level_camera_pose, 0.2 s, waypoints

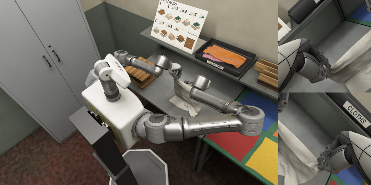R 279 1033 832, 0 100 -1, 54 1 84, 0, tips 17 40 135, 26 53 135, 6 52 136, -11 47 60. L 134 1034 983, 0 100 0, -84 0 -54, 0, tips 17 -43 133, 25 -58 135, 6 -56 133, -11 -47 60. Base. Camera 2050, -10 76 64, 99 14 0
R570758458500600499554501584000t500500500i500500500m500500500r500500500 L534759496500600500416500446000t500500500i500500500m500500500r500500500 B500500500

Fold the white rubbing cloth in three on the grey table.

R577768465500600500554500584000t503523491i497491496m500490494r500499500 L541769502500600500416500446000t501485494i498508497m500506497 B500499500
